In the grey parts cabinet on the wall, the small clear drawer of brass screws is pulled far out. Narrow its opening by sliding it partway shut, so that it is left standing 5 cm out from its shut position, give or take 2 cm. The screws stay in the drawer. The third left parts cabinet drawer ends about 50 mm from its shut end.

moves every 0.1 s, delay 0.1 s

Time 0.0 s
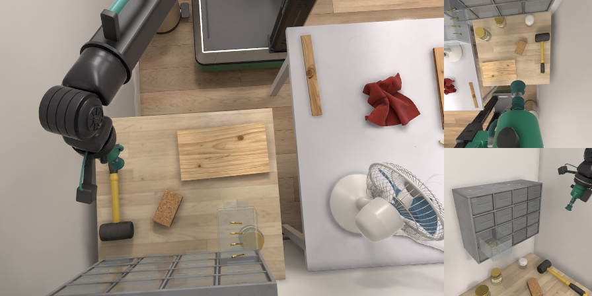C584 R453665260507595468403499477040e456630296

hold
R510504499497499501500
R525511496493498502500
R541519495488497504500
R549523494485496504500
R551524494484496504500
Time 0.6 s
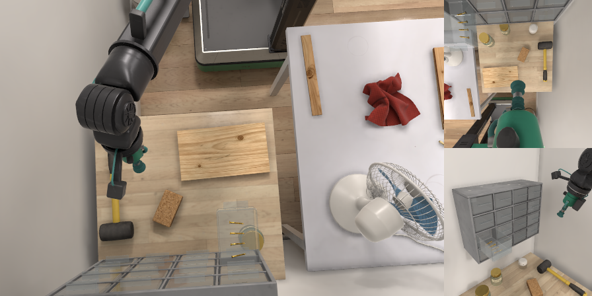C584 R464670258504590458404493474040e466636299

R553525493484496504500
R554526493484496504500
R552526494484496503500
R551528494483496502500
R550528492483496502500
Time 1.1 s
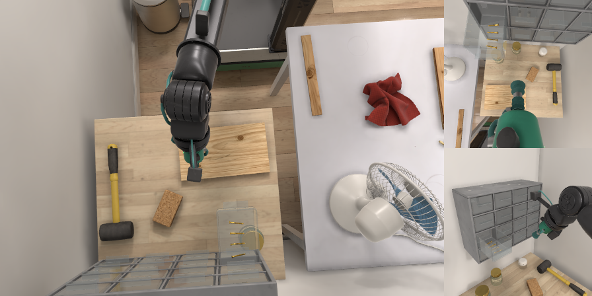C584 R491683255503575434406479472040e491654308

R545527491485496502500
R536523490487497501500
R522515492492498500500
hold
hold
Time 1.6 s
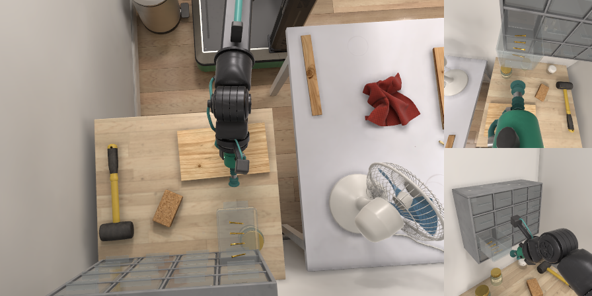C584 R509695250505560420408471472040e508673313

hold
R500501499
R501504488499500500500
R501506477
R501506472499500500500
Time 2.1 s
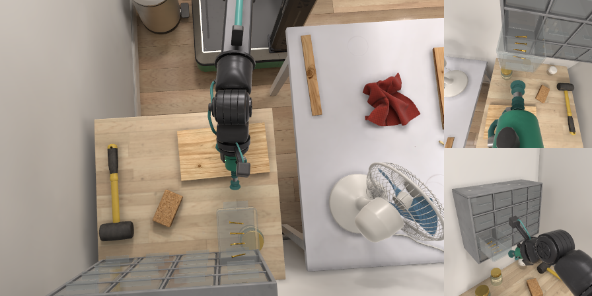C584 R509695247505559419408471472040e508674311

R501504475499500500500
R501502478
R501501480499500500500
R502500479499500500500
R502500478
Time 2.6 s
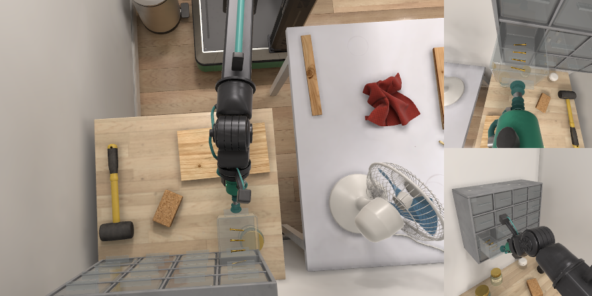C584 R510697234505558418408470473040e509676297

R502499477499500500500
R501500478
R501500481499500500500
R501500485
R501500491
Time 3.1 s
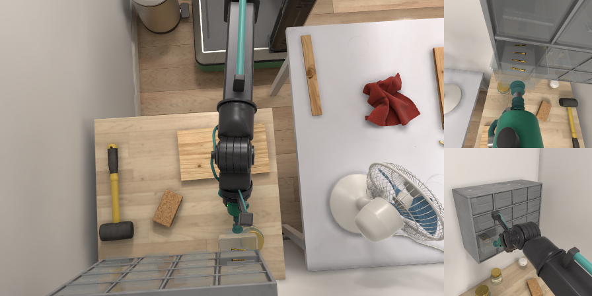C584 R511697224505557418408470473040e509676289

hold
hold
hold
R498496516
R497491532
R496484546501499500500
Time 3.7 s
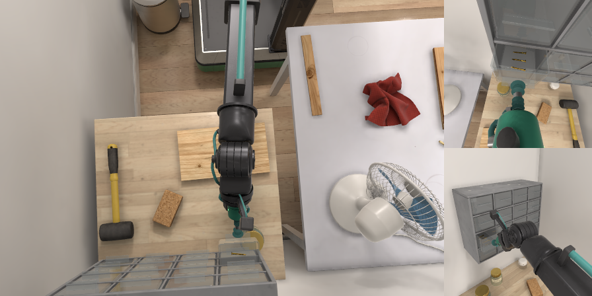C584 R511697224505557418408470473040e509676288

R497479548502499500500
R497478543
R497479535502500500500
R498487519
R499494507
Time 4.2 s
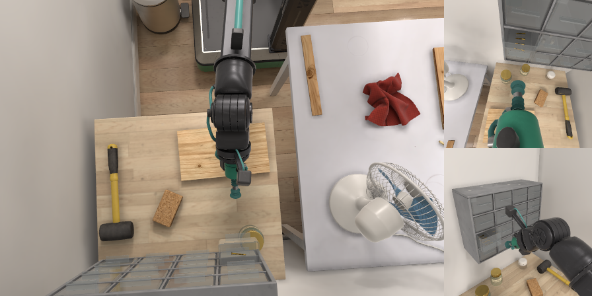C584 R509687246506558419409471472040e508667308

hold
hold
hold
hold
hold
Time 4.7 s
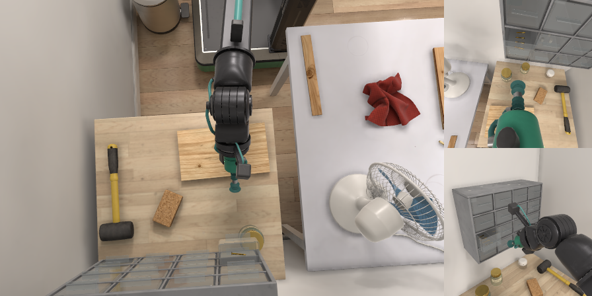C584 R509686248506559420409471472040e507666310

hold
hold
hold
hold
hold
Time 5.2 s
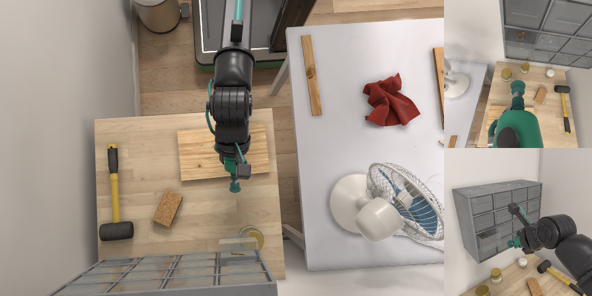C584 R509686248506559420409471472040e507666310

done
